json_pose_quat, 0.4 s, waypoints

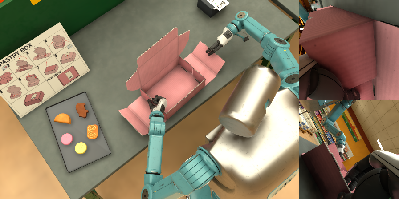R 528 -273 57, 20 68 -71, -28 73 62, 15, tips 15 33 123, 21 62 125, 4 64 124. L 516 119 45, 86 7 -51, -8 100 0, 0, tips 16 -38 124, 17 -49 125, 6 -45 63. Base. Camera -55 454 1527, 35 -20 -91, -61 -79 -6
{"right": {"position": [0.528, -0.273, 0.057], "rotation": [0.148, -0.094, 0.919, 0.355], "gripper": 0.015, "thumb": [0.015, 0.033, 0.123], "index": [0.021, 0.062, 0.125], "middle": [0.004, 0.064, 0.124]}, "left": {"position": [0.516, 0.119, 0.045], "rotation": [0.496, -0.033, 0.867, 0.019], "gripper": 0.000, "thumb": [0.016, -0.038, 0.124], "index": [0.017, -0.049, 0.125], "middle": [0.006, -0.045, 0.063]}, "base": [0.000, 0.000, 0.000]}

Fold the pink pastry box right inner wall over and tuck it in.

{"right": {"position": [0.529, -0.273, 0.057], "gripper": 0.008, "thumb": [0.015, 0.036, 0.124], "index": [0.021, 0.057, 0.126], "middle": [0.004, 0.058, 0.125]}, "left": {"position": [0.516, 0.120, 0.040], "rotation": [0.503, -0.031, 0.863, 0.020], "thumb": [0.019, -0.066, 0.110], "index": [0.024, -0.018, 0.106]}}
